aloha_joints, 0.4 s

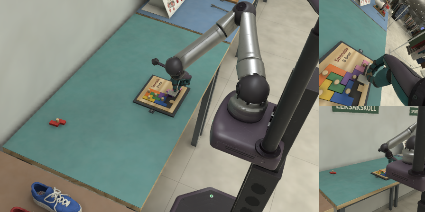R joints 65 71 61 121 -107 88 152, 393 -190 67, 0 0 -100, -9 -100 0, 6, tips 15 36 124, 24 56 125, 7 58 126, -10 41 63, -21 40 57. Torso joints 799. Base. Camera 37 1152 1256, 22 -69 -69, -91 -39 11
[1.131, 1.236, 1.071, 2.111, -1.863, 1.534, 2.651, 0.06, 0.015, 0.036, 0.124, 0.024, 0.056, 0.125, 0.007, 0.058, 0.126, -0.010, 0.041, 0.063, -0.021, 0.040, 0.057, 0.799, 0.000, 0.000, 0.000]

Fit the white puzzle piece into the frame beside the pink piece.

[1.087, 1.256, 1.040, 2.081, -1.857, 1.556, 2.638, 0.00, 0.015, 0.039, 0.123, 0.023, 0.055, 0.125, 0.007, 0.056, 0.124, -0.010, 0.041, 0.063, -0.021, 0.040, 0.057, 0.799, 0.000, 0.000, 0.000]
